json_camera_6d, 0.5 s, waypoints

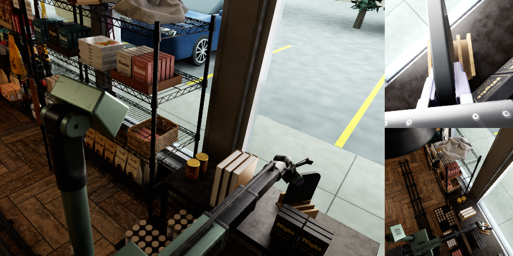R 510 256 1366, 60 55 58, 31 52 -80, 18. Base. Camera 1007, 10 -85 -51
{"arm": {"position": [0.510, 0.256, 1.366], "rotation": [0.742, -0.655, -0.141, 0.305, 0.518, -0.799], "gripper": 0.018}, "base": [0.000, 0.000, 0.000]}

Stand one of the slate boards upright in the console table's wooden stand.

{"arm": {"position": [0.544, 0.273, 1.339], "rotation": [0.745, -0.643, -0.178, 0.258, 0.523, -0.812], "gripper": 0.000}, "base": [0.000, 0.000, 0.000]}
